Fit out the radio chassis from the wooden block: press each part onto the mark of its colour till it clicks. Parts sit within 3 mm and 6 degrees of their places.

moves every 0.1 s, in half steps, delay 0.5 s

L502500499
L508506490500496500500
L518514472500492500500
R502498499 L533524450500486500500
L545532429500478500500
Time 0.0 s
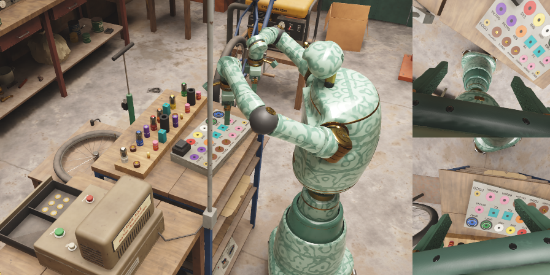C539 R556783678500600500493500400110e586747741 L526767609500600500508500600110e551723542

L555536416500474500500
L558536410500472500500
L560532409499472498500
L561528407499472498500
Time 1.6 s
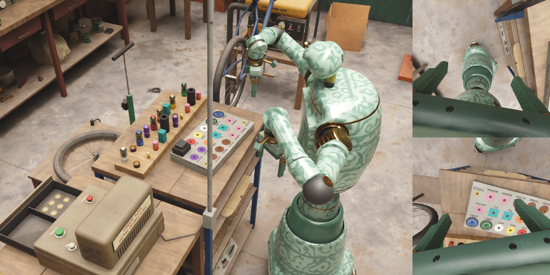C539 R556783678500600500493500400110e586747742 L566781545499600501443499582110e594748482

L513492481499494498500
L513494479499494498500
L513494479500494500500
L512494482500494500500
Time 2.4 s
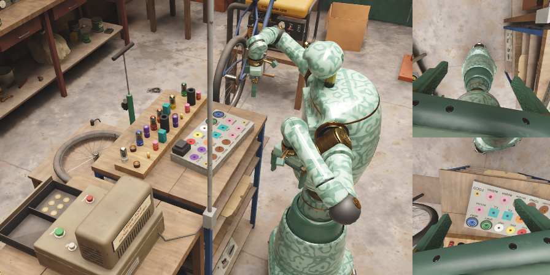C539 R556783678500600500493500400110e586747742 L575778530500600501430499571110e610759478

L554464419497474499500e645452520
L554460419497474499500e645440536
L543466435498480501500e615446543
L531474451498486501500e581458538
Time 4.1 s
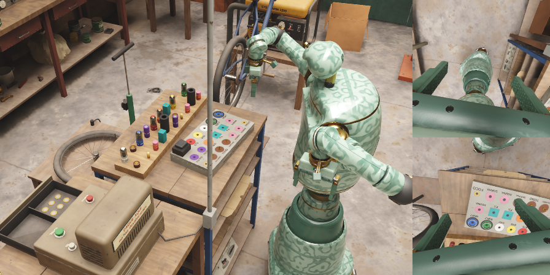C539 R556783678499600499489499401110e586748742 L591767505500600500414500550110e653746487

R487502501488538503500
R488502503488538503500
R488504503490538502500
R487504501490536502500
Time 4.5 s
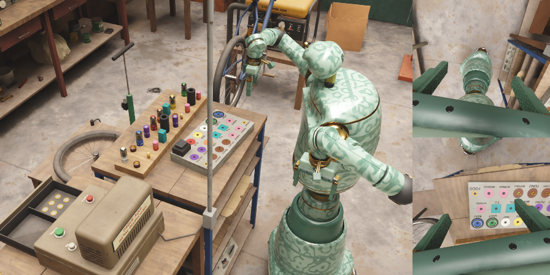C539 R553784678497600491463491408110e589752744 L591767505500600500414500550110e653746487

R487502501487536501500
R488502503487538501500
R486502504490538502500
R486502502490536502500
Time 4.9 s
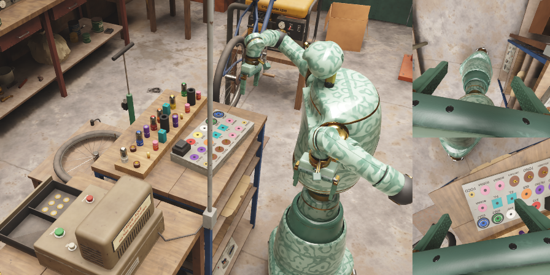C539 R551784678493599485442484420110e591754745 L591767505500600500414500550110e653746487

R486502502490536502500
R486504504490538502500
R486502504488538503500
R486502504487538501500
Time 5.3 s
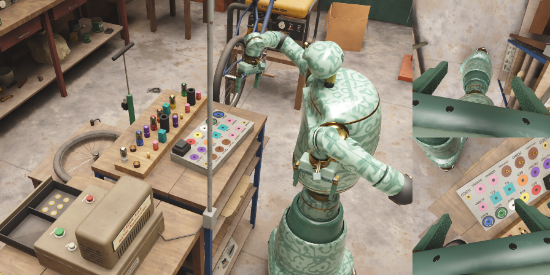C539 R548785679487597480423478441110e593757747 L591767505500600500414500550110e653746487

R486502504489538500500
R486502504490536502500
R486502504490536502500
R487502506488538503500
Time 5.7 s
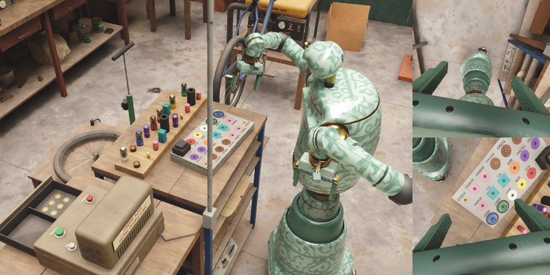C539 R545786679480595477410473466110e595759748 L591767505500600500414500550110e653746487

R487504506488538503500
R487504506490538502500
R486502504489538500500
R486502504489538500500
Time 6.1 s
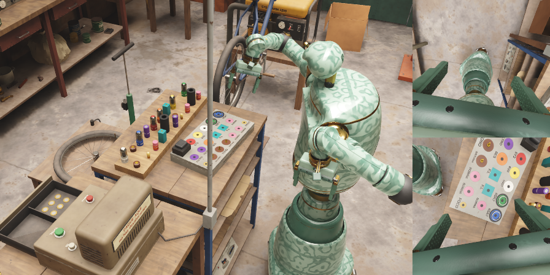C539 R542786680472593476405470497110e598761749 L591767505500600500414500550110e653746487

R487502506490536502500
R487502506490536502500
R487502506488538503500
R487502506488538503500
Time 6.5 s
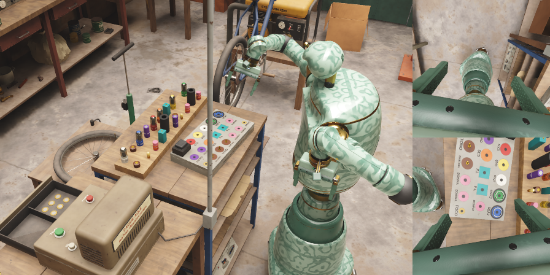C539 R539787682464590477408470526110e599762749 L591767505500600500414500550110e653746487

R488502508490538502500
R488504508489538500500
R487504506489538500500
R487502506490536502500
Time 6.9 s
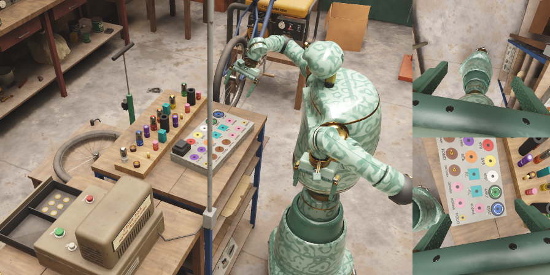C539 R536787682458589480417472549110e599763749 L591767505500600500414500550110e653746487

R487502506490536502500
R488502508490538502500
R488502508490538502500
R488502508488538503500
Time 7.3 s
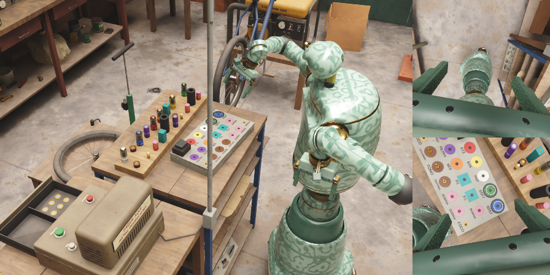C539 R533788684452587486437477574110e598765749 L591767505500600500414500550110e653746487

R488504508488538503500
R490504507489538500500
R490502507489536500500
R488502508490536502500
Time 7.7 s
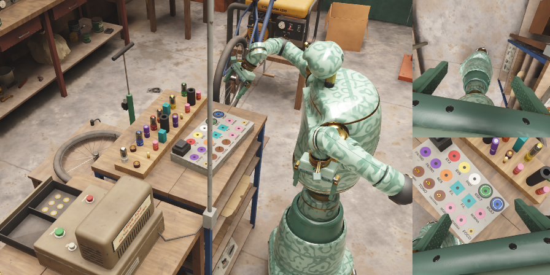C539 R531789685448585492457482588110e596765748 L591767505500600500414500550110e653746487

R488502508490536502500
R492502506490534502500
R494502505492528501500
R495502504494522501500
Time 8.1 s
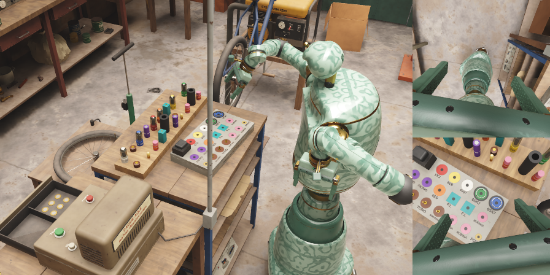C539 R528790687446584500483489598110e593766746 L591767505500600500414500550110e653746487

R496500502498514501500
hold
R500500500500500500500
hold
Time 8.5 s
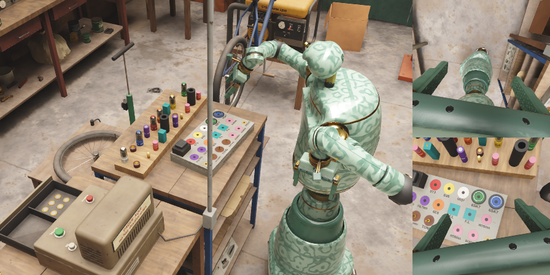C539 R526790688446584508512498599110e589767744 L591767505500600500414500550110e653746487

hold
B502502499
B505508495
B511516491
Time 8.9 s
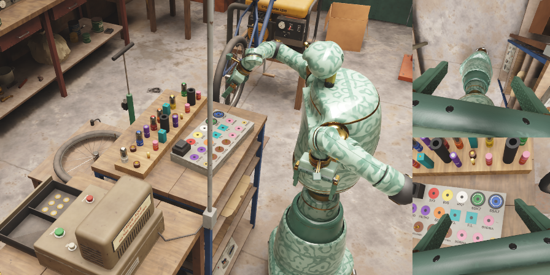C539 R525791688447584511520500598110e587767743 L591767505500600500414500550110e653746487

B517524486
B522530482
B526536478
B530541476
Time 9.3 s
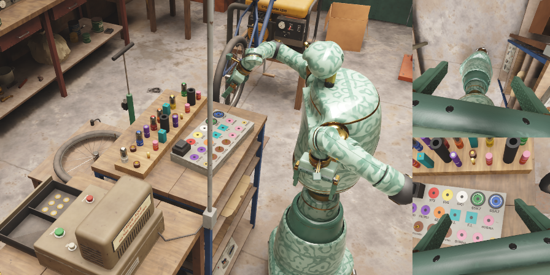C539 R525791689447584511520500598110e587767743 L591767505500600500414500550110e652746487

B533545474
B535547473
B535547472
B534546472
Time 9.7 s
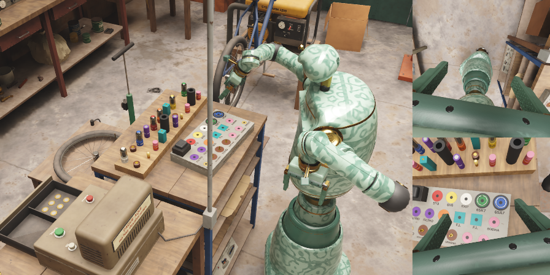C539 R520791683447584513524500597110e584767734 L577767497500600500416500554110e635746474

B533544473
B530541476
B527537479
B522531482
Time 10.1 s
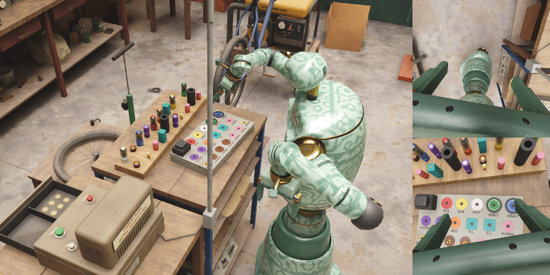C539 R510791674448584517532500595110e578767720 L553767484500600500420500560110e608746457

B517524486
B511516491
B506508495
hold
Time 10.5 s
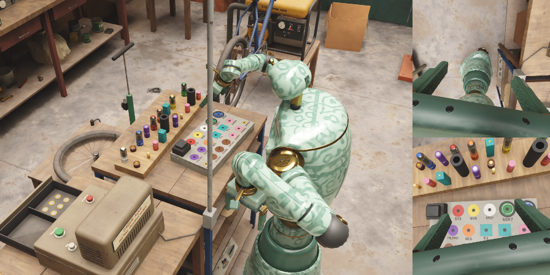C539 R499791667450584521539500592110e571767707 L528767474500600500425500566110e582746443

hold
hold
hold
hold
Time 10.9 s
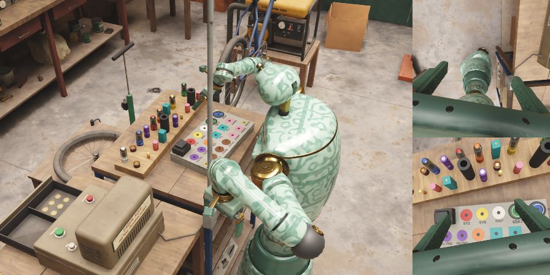C539 R494791663451584523542500591110e568767703 L516767470500600500427500569110e572746438

hold
hold
R482494496500498500460
R457492490500496500460e467484490
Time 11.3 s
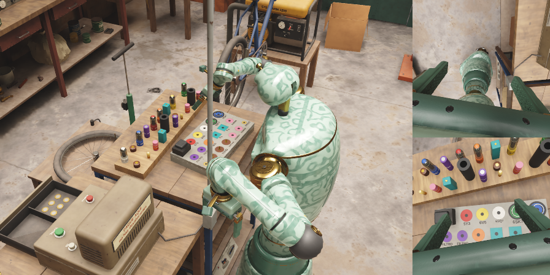C539 R495791664451584523542500591110e568767702 L516767470500600500428500569110e571746438

R427502483500492500460e452478484
R409512480498490501464e442482477
R397522478498488501500e434494470
R394528478498488501500e432506464
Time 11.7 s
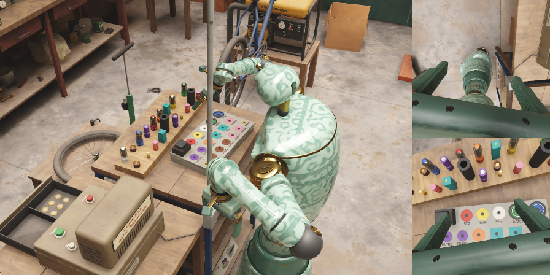C539 R494791664451584523542500591110e568767702 L516767470500600500428500569110e571746438

R393532476500488503500e434504460
R395534475500488503500e432508454
R396536477500490503500
R394540478500490503500
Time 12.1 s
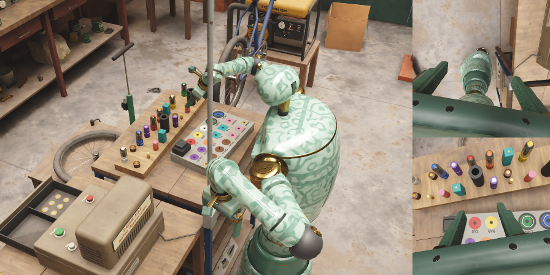C539 R481791661450584520538500593041e559764699 L516767470500600500428500569110e571746438

R394542478500488503500
R399544477500488503500
R407546478500490503500
R417544481500490503500
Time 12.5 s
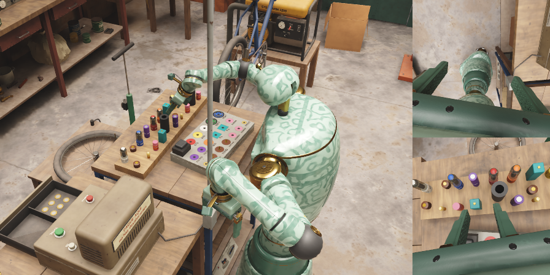C539 R459798656448584516530500595041e544764691 L516767470500600500428500569110e571746438

R439542486
R461534492501496502500
R482520496
hold
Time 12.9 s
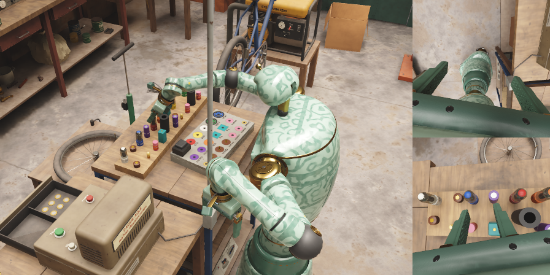C539 R437807651447584512523501597041e531769678 L516767470500600500428500569110e571746438

R500500500
hold
R500504500
R502522499
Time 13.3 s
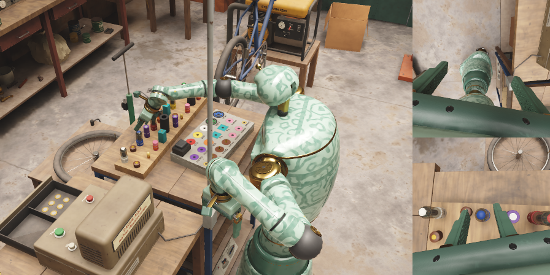C539 R424816648447584509518500598041e523773665 L516767470500600500428500569110e571746438

R502544496
R500556497e501518494
R500554500
R501536502
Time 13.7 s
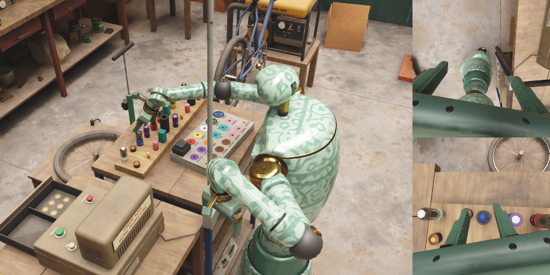C539 R423817648446584509517500598041e522773664 L516767470500600500428500569110e571746438

R502522499
hold
hold
hold
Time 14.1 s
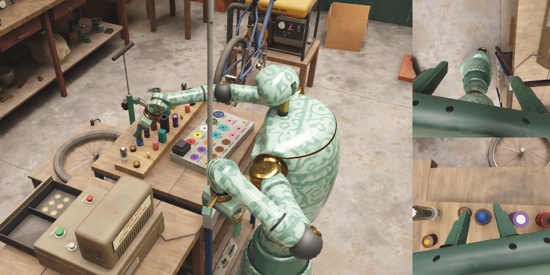C539 R423825647446584509517500598041e523777663 L516767470500600500428500569110e571746438

R501498502500500500460
hold
hold
hold
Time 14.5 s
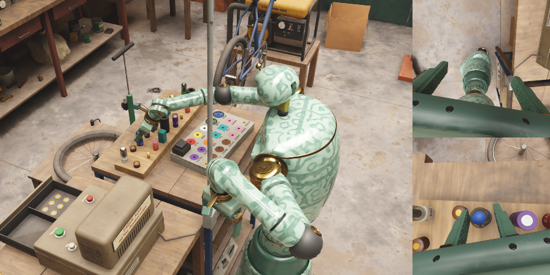C539 R423830647446584509517500598041e523779663 L516767470500600500428500569110e571746438

R502486499
R502466499
R500438500
R500414500
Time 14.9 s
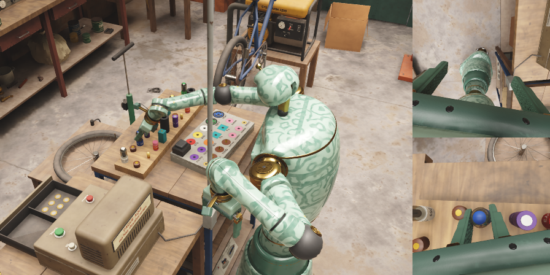C539 R423830647446584509517500598028e523779663 L516767470500600500428500569110e571746438

R504398502
R511394504500498500500
R532416516500492500500
R563452535500484500500
R588484551499478498500
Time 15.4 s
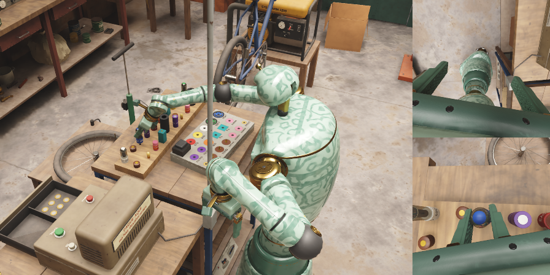C539 R423824647446584509517500598028e523775664 L516767470500600500428500569110e571746438

R598498555499476498500
R600504554499476498500
R599508553499476498500
R597508554499476498500
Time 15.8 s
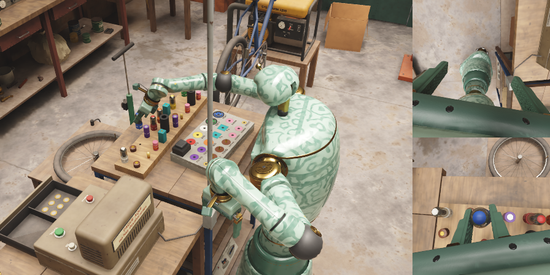C539 R426803649446584508515500599028e524765669 L516767470500600500428500569110e571746438

R598512555499476498500
R598512555500476500500
R599512553500476500500
R599512553499474498500
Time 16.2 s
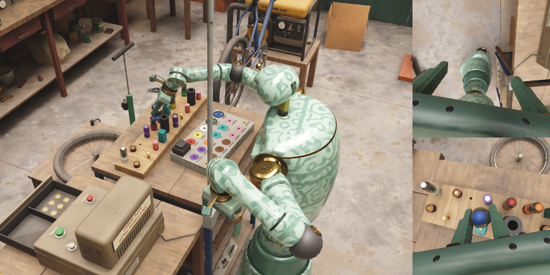C539 R447801661445583498497500600028e546766692 L516767470500600500428500569110e571746438

R597514554499474498500
R597516554499476498500
R597518554500476500500
R597520554500476500500
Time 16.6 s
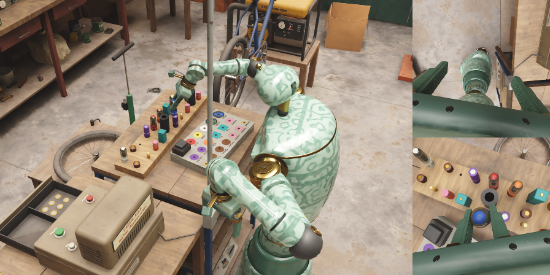C539 R467803672446583489480500598028e568767703 L516767470500600500428500569110e571746438

R597520554500476500500
R593522552499478498500
R588524548499480498500
R571528539500482500500
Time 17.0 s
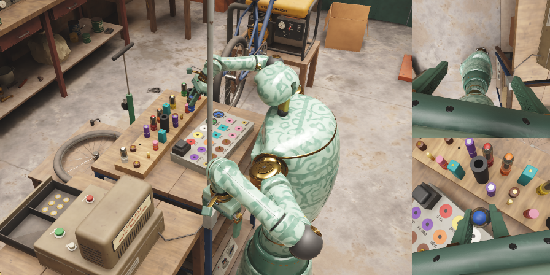C539 R485805682449584481465501594028e585766706 L516767470500600500428500569110e571746438

R545532526500488500500
R523528513
hold
R501504502502500499500
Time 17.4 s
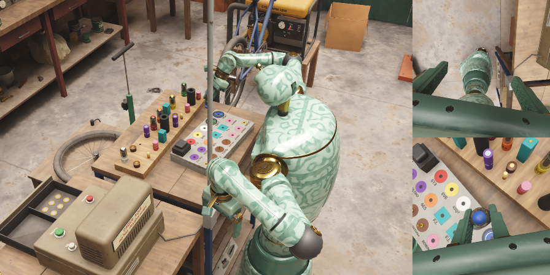C539 R507810695453584471449501586028e607762704 L516767470500600500428500569110e571746438

R500500500
hold
R500512500
R498536501
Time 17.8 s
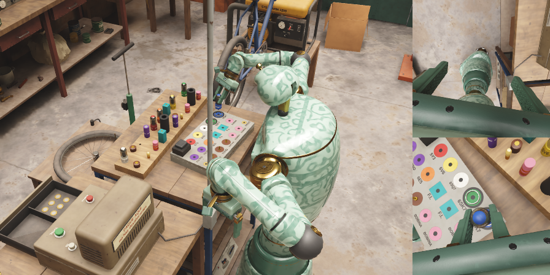C539 R516816699455583468443501582028e611760703 L516767470500600500428500569110e571746438

R500548503
R500544503
R500532500
R500516500
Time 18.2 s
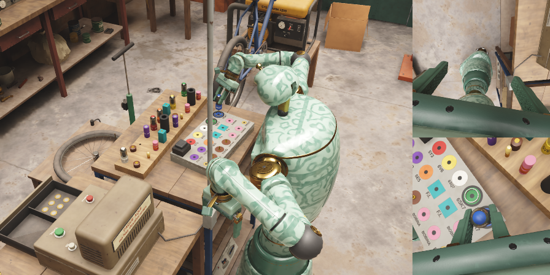C539 R516816700456584468443500582028e611761703 L516767470500600500428500569110e571746438

hold
hold
hold
R499522498
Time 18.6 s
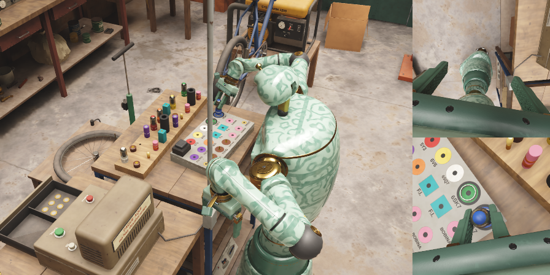C539 R515825700456584468443501582028e610762704 L516767470500600500428500569110e571746438

R496530498
R496532498
R496528498
R497522500
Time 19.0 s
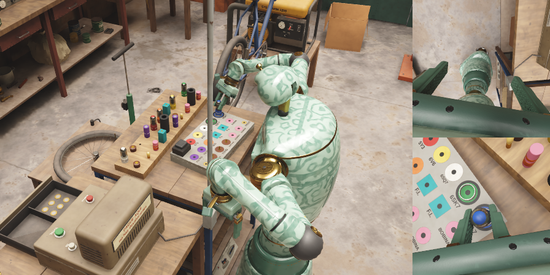C539 R515825700455584468443500582028e610762704 L516767470500600500428500569110e571746438

R499516498
R499514498
hold
hold
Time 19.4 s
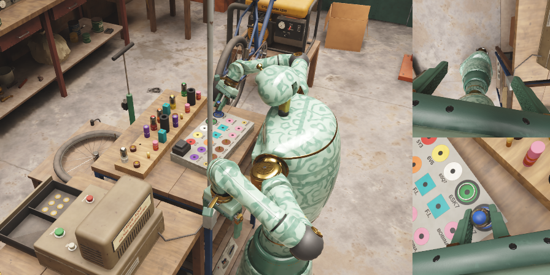C539 R515826700455584469443500582028e609762704 L516767469500600500428500569110e571746438

R500504500
R501496502
hold
R501494502
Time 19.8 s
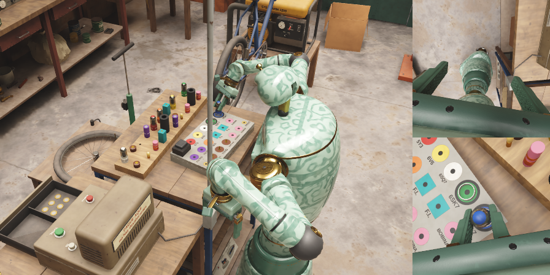C539 R515826700455584469443500582028e610762704 L516767470500600500428500569110e571746438

hold
hold
R501494502500500500510
hold
R503496500
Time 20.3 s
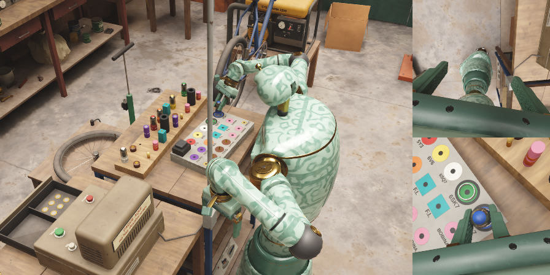C539 R515826700455584468443500582028e610762704 L516767470500600500428500569110e571746438

hold
R502498499
R500480500
R500456500
R500430497
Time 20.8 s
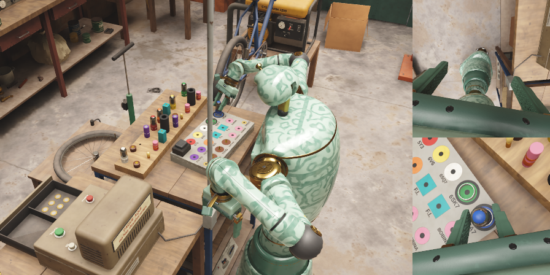C539 R516825700455584468443500582038e610762704 L516767470500600500428500569110e571746438

R496418501500502500500
R467430510500512500500
R433456521500524500503
R412480530499532498500
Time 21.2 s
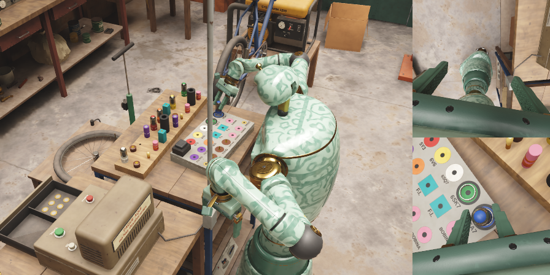C539 R515823700455584468443500582038e610762704 L516767470500600500428500569110e571746438

R406494532500536500500
R406502532500536500500e422514507
R406504532501536502500e418512502
R407506534503536500500
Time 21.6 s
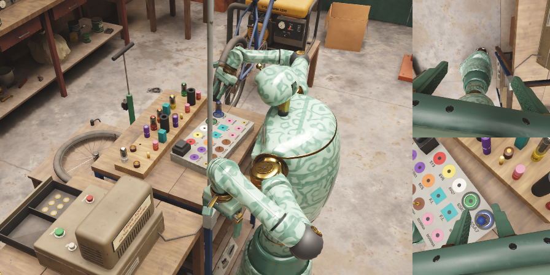C539 R509807702453584472450500587038e607762704 L516767470500600500428500569110e571746438

R409516533502538499500
R407516534501538502500
R407520534501536502500
R413522532501534502500
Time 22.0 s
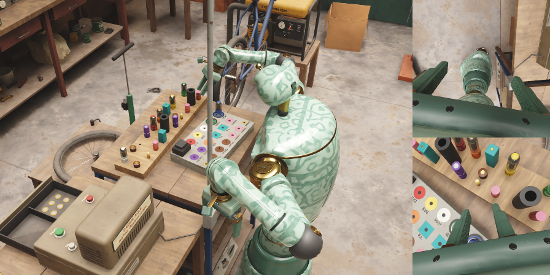C539 R489807709448584485473501596041e590765706 L516767470500600500428500569110e571746438

R422526530503532500500
R443530521503524500500
R465528514503516500500
R483518508
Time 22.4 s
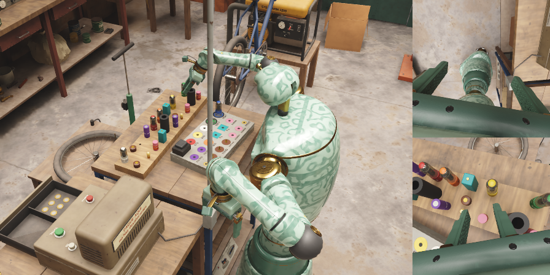C539 R470810715446584498499501600041e572769703 L516767470500600500428500569110e571746438

hold
R501502502
hold
hold
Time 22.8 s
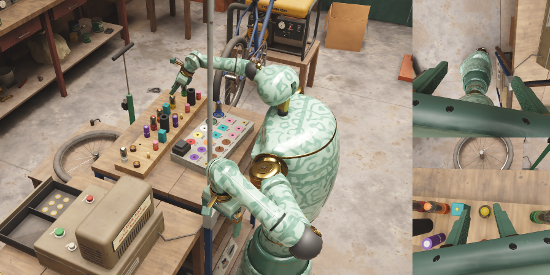C539 R457816720447584508516501599041e558771698 L516767470500600500428500569110e571746438

hold
R498522501
R497546502
R496558501
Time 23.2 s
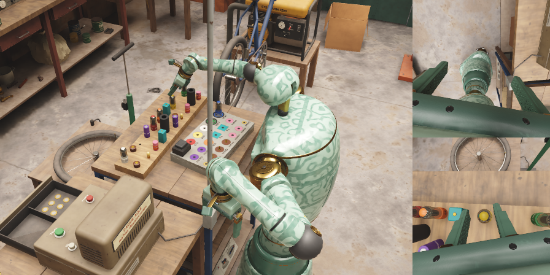C539 R457817720446584509517500598041e557772698 L516767470500600500428500569110e571746438

R498554501
R500538500
R503520500
R502508499
hold
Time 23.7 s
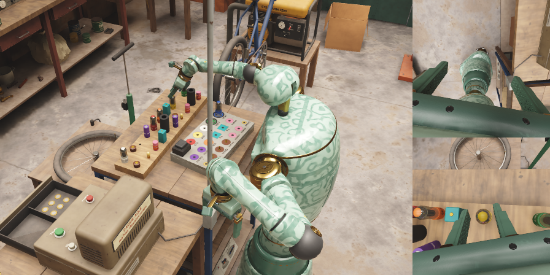C539 R457821720446584509517500599041e557774697 L516767470500600500428500569110e571746438

hold
R500498500500500500460
hold
hold
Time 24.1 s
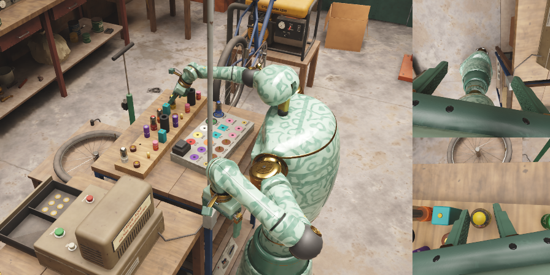C539 R456830720446584509517500599041e556778696 L516767470500600500428500569110e571746438

hold
R500496500
R502478499
R503458498
